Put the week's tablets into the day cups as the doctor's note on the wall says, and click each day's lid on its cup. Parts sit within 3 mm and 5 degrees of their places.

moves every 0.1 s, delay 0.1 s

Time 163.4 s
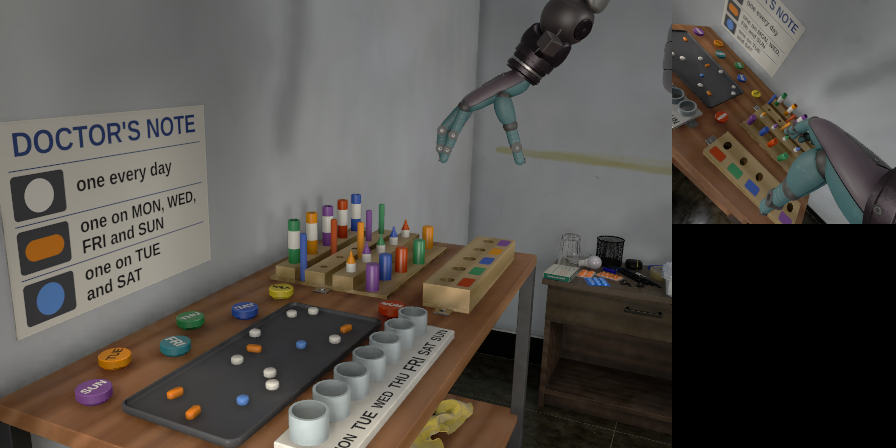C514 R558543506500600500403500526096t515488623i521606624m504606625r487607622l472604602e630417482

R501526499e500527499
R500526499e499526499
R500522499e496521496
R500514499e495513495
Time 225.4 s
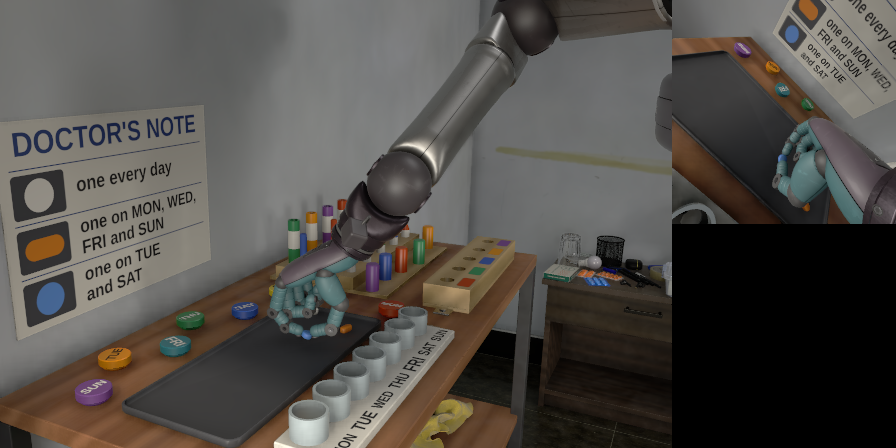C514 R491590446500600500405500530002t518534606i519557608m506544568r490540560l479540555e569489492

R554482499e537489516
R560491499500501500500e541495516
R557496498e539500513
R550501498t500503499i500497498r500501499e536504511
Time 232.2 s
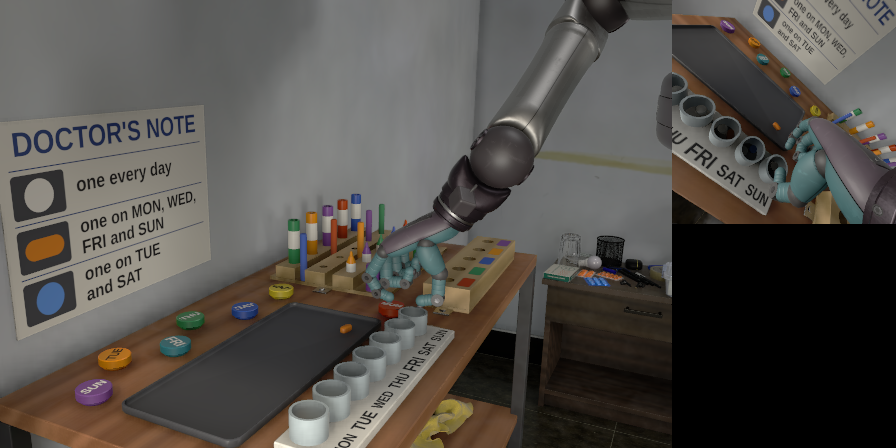C514 R523584456500600500406500535018t517524607i517569608m506544572r490539562l478540557e598481502

R483499502500475500500r500500502
R483499502500475500500r500501502l501499502
R483500501500475500500
R483501502500474500500
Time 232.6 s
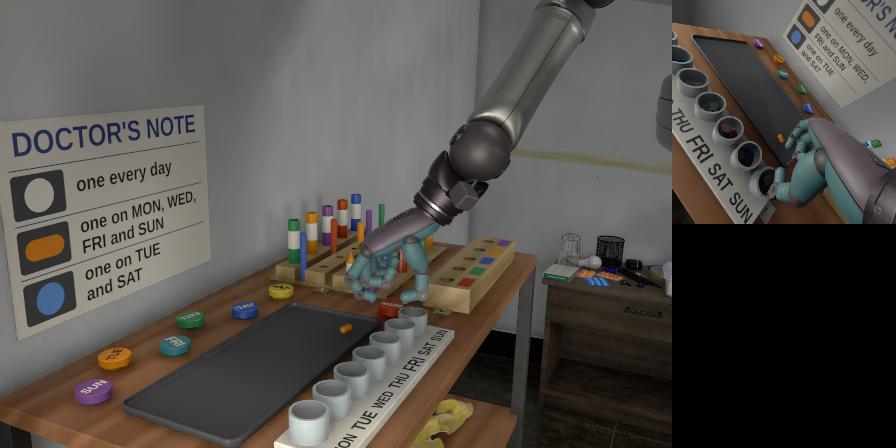C514 R517584457500600500400500507018t517524607i517570608m506544574r491540565l479539559e594473501

R484501502500474501500
R484502502500474501500
R484503501499475500500
R485505502500475500500
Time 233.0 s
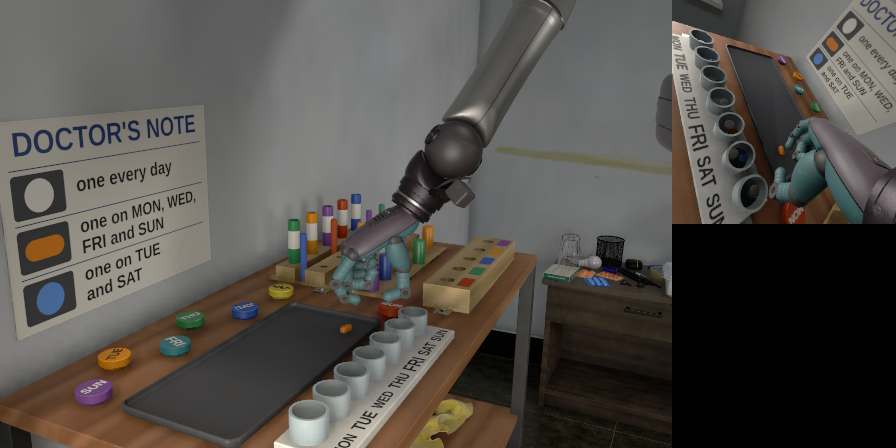C514 R511585458500600500402500478018t517524607i517570608m506544574r491540566l479539560e587466498

R485507501500475500500
R487509501500475500500
R488510501500475500500
R490512501500474500500
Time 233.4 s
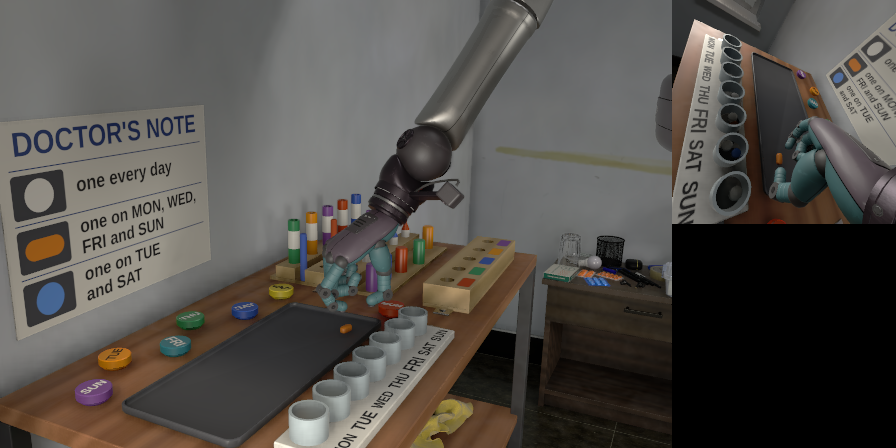C514 R506587458500600500412500452018t517524607i517570608m506544574r491540566l479539560e579465496

R492514501500474500500e479513493
R494515500500475500500e480514493
R496516500500481500500e483515494
R498515500500488500500
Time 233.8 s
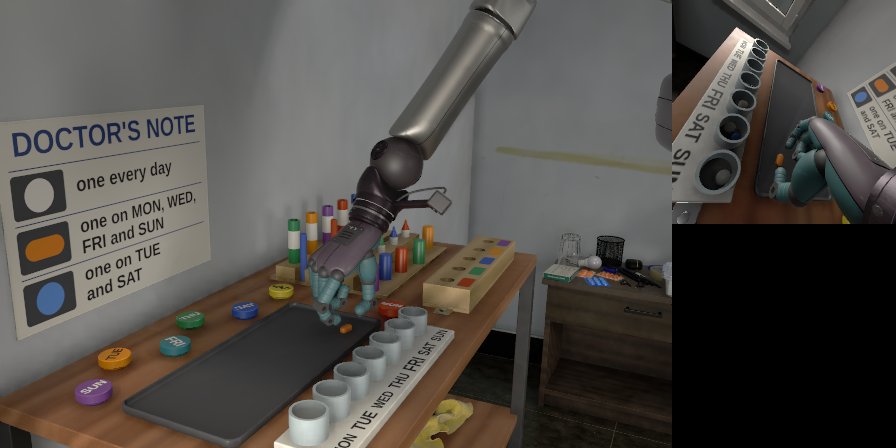C514 R503592459500600500431500428018t517524607i517570608m506544574r491540566l479539560e571470493

R499510500
hold
hold
hold
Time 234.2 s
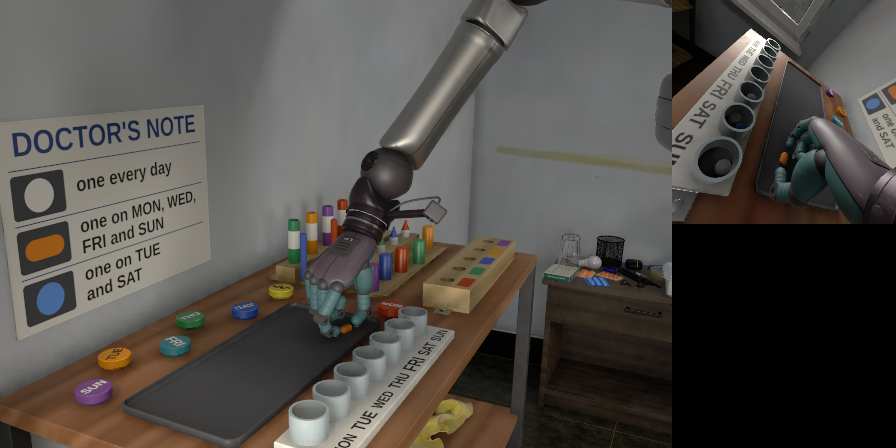C514 R503595459500600500435500424018t517524607i517570608m506544574r491540566l479539560e569472493

Rt500505500i500495500
hold
Ri500495500
Rt500502500i500495500
Rt500502500i501495500
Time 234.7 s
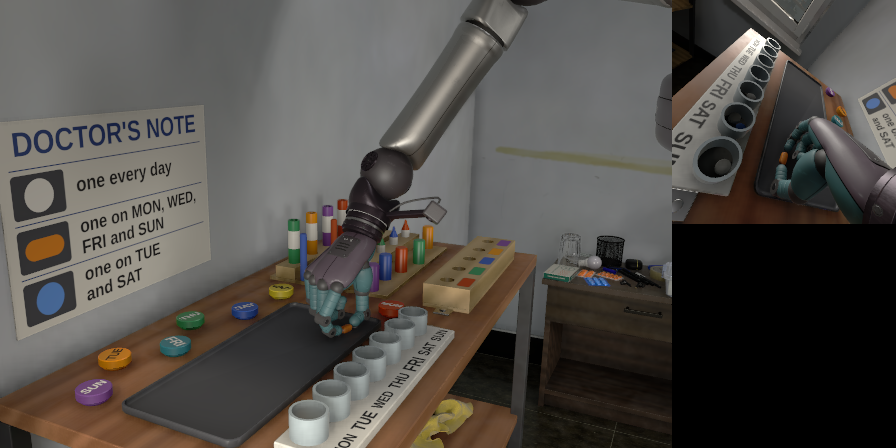C514 R503595459500600500435500424011t517528607i518564608m506544574r491540566l479539560e569472493

Rt500502500i501495500
Rt500499499i500499499
Rt500501498i500498498m500500499r500500499l500500499
Rt500503498i500497498m500500497r500500497l500500497
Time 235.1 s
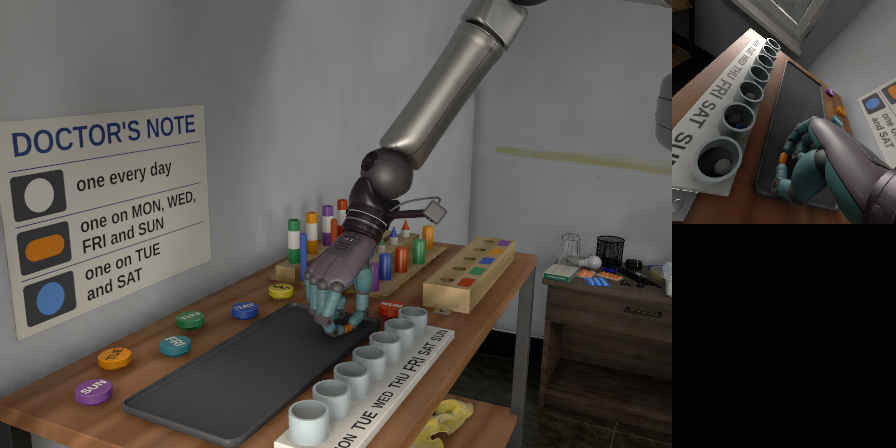C514 R503595459500600500435500424008t517529607i518561608m506544574r491540566l479539560e569472493

R501494499500502500500t501504499
R502489499500505500500i501496499m500500497r500500497l501500497
R504484499500511500500m500500497r499500497
R506482499500517500500t500503499i501495499m500500497l501501498
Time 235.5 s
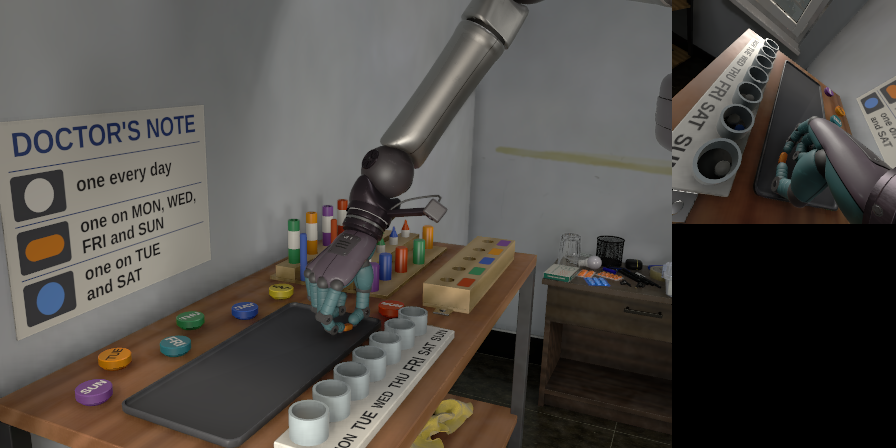C514 R503593459500600500432500426007t518531607i518561608m506544570r491540562l479539556e570470493

R508482499500522500500i500496499m500500497r500501497l500501498
R511483499500524500500t500501499i500497499m500500497r500501498
R514485498500525500500m500500499r500501499
R516487498500525500500r500501501
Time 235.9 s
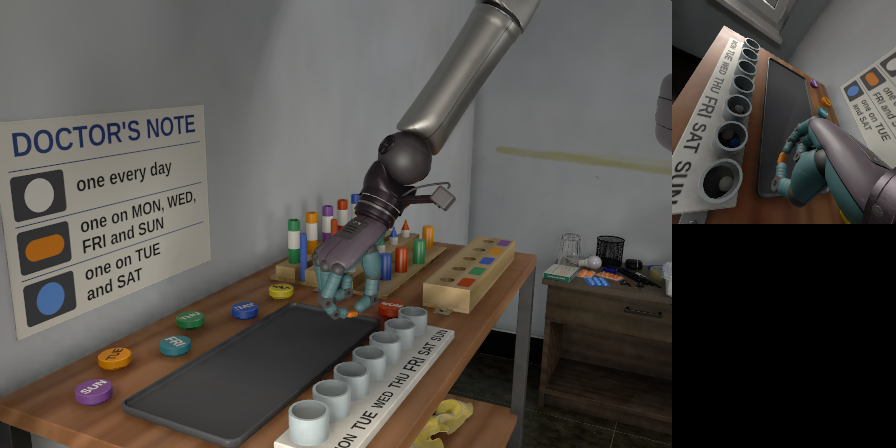C514 R506588459500600500417500444006t518531607i518560608m506544567r490541559l479540554e577465495

R518490497500525500500m500500501l500500501
R519492497500524500500
R520494497500524500500
R520495497500525501500e531515511
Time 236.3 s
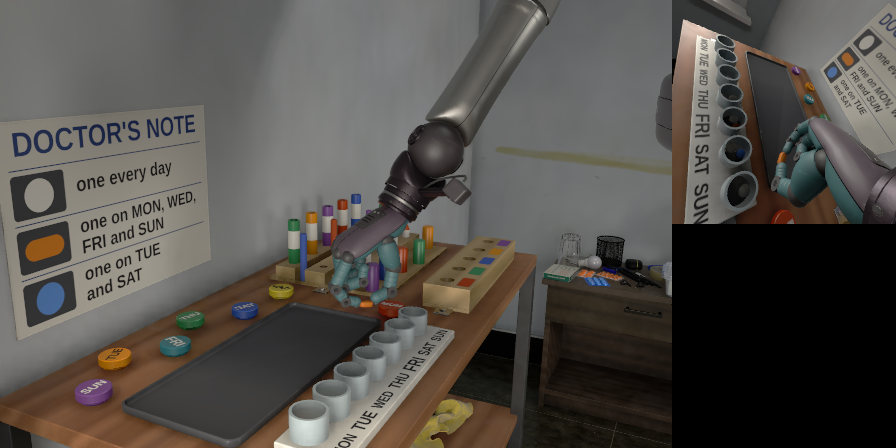C514 R510585458500600500406500466006t518531607i518560608m506544567r490542560l479540554e583464497

R520497497500525500500e532521511
R520498497500525500500e531524510
R521499497501525500500e527524508
R521500497501525500500e523525506
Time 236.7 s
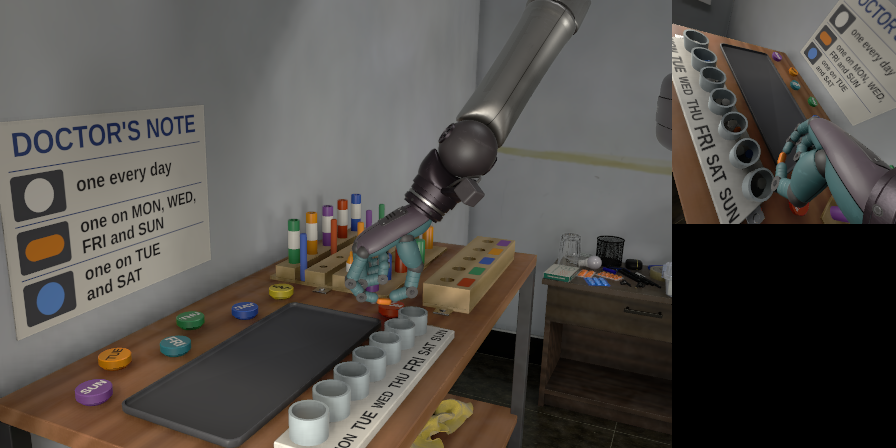C514 R517584457500600499400500493006t518531607i518560608m506544567r490542560l478540555e593469500

R520501496501525500500e521529505
R519501497500523500500
R517504497500518500500
R514506498500511500500
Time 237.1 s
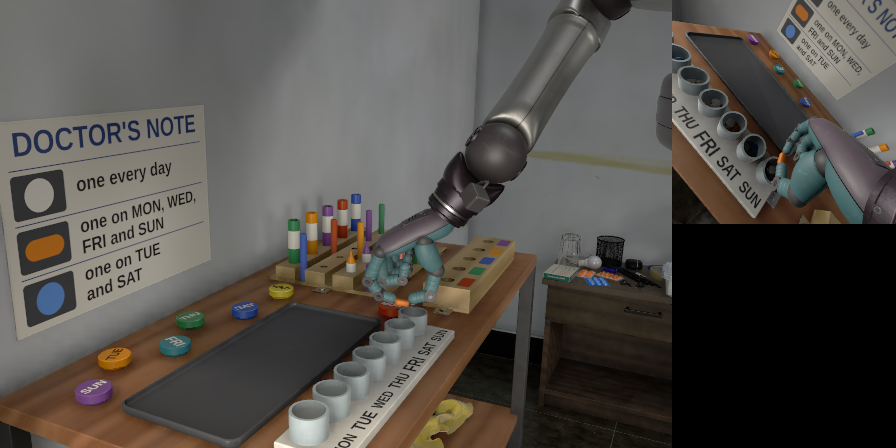C514 R523584456500600500402500521006t518531607i518560608m506544567r490542560l478540555e601478502

R509506498
R505504498500502500500
R502501499
hold
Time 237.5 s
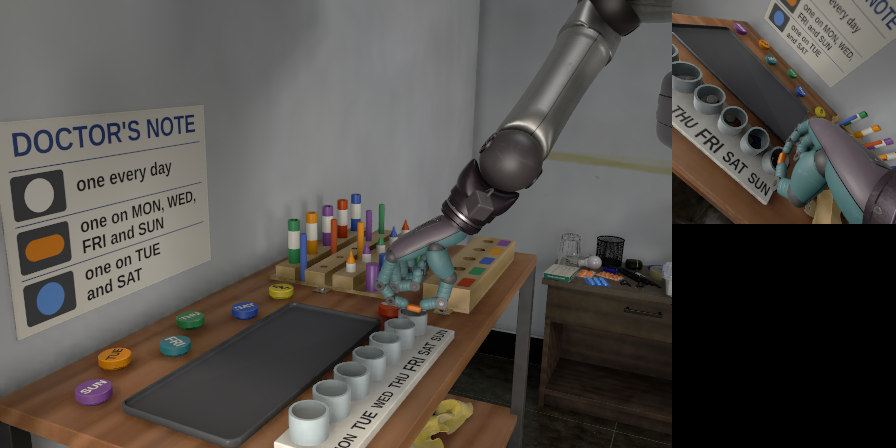C514 R526586456500600500405500531006t518531607i518560608m506544567r490542560l478540555e603483502

hold
R501501499i501498499
R501502499t501500500i500499500
Rt500498500i500502500
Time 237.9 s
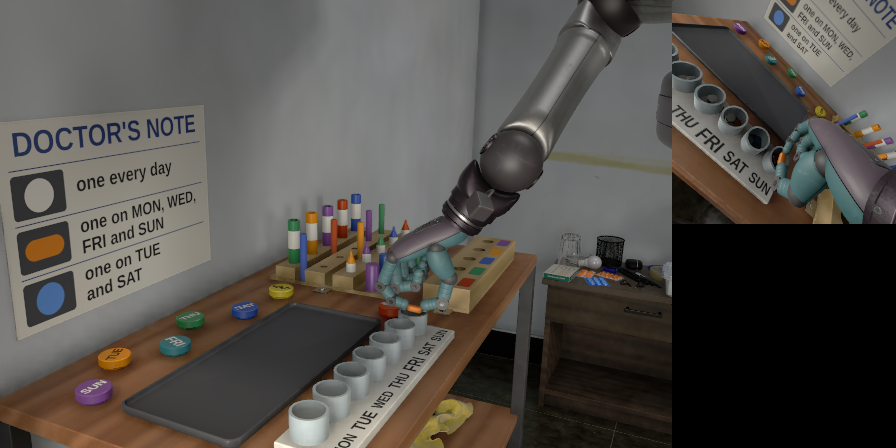C514 R526586456500600500405500531007t518531607i518561608m506544567r490542560l478540555e604483502

R500500500t499495501i499505500
R500494500500501500500t498489499i498512499m500500502r500500501l500500501
R500487501500503500500t499493499m500500504r500499503l500499502
R499475507500508500500m500500505r500498503l501499503
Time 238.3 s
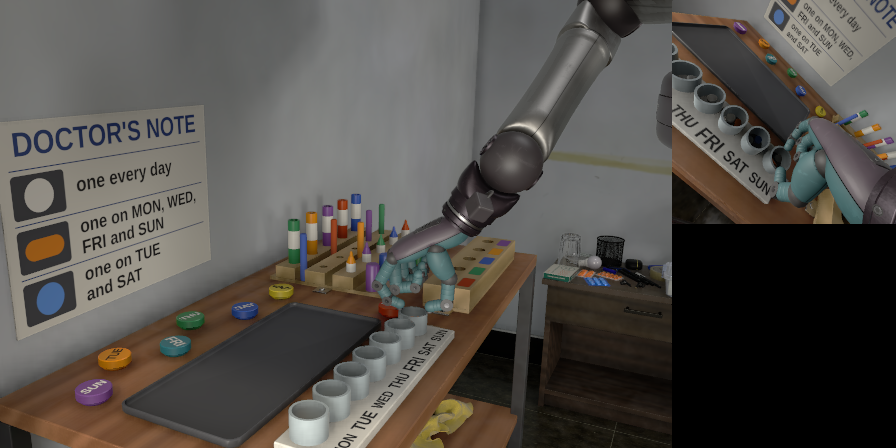C514 R526585456500600500405500532021t517521607i517571608m506544569r490541561l478540556e603482502

R497467513500513500500i500501500m500500504r500499503l501499503e502477499
R495465521501517500500l500500502e504477499
R494469524501517500500r500500502l500500502
R495477522500512500500m500500501
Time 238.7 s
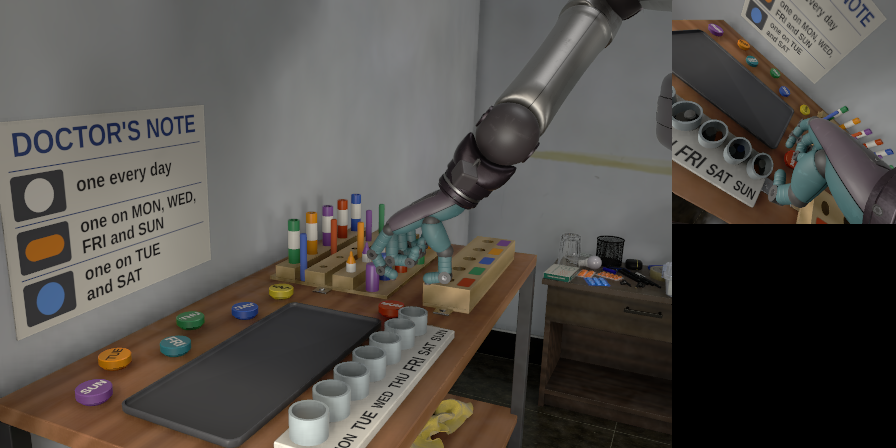C514 R525576460500600500410500544022t517521606i517572608m506544573r490540564l479539559e604477502

R496484517500507500500
R498491510
hold
R500498501
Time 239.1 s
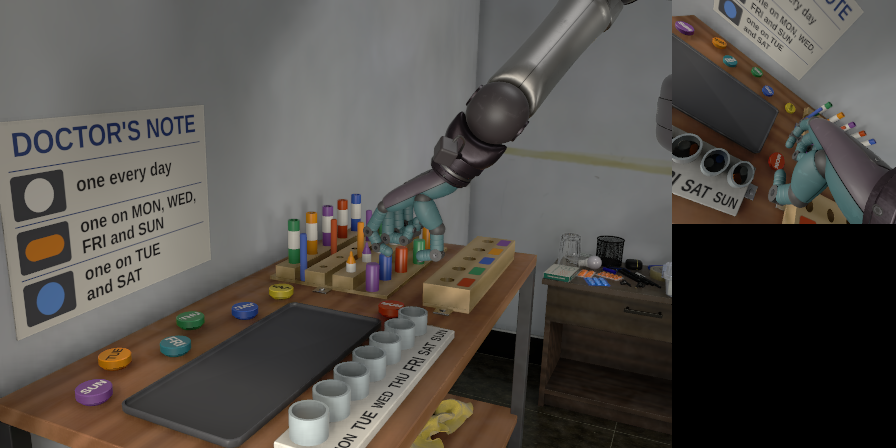C514 R524571466500600500414500552022t517521606i517572608m506544574r490540565l479539560e605470502

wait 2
Rt500500501i500501502m500500501
Rt501495509i500508511m499501512
Rt501484516i501520516m498509531
Rt499473515i503528513m499538546
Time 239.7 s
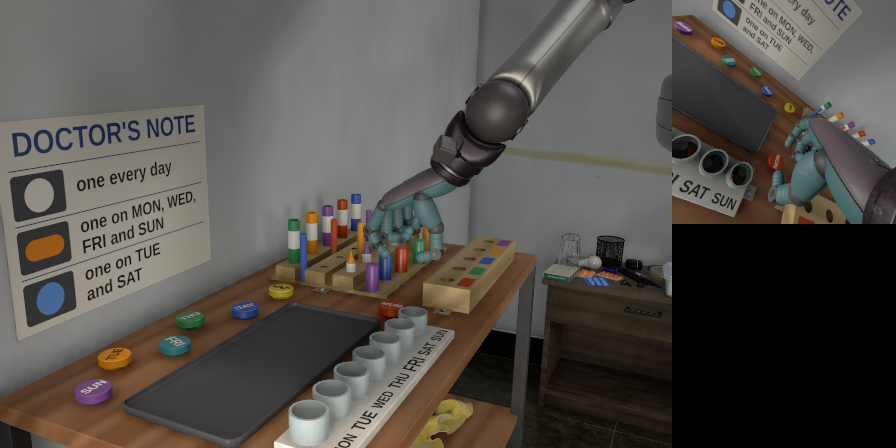C514 R524571466500600500414500552034t518515616i516583620m506545590r490540565l479539560e605470502

Rt500475507i507522504m501559535
Rt498484500m502544516
Rt498493499m502526502
Ri501504499m500510500
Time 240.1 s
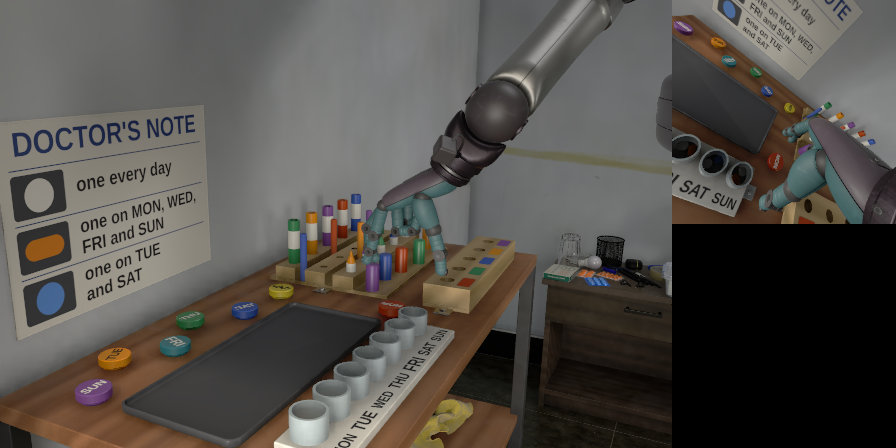C514 R524571466500600500414500552095t516490623i523601626m506599626r490540565l479539560e605470502

Rt499499500
hold
R500501501t500511501i501489500m500489499
R499505505m500488500
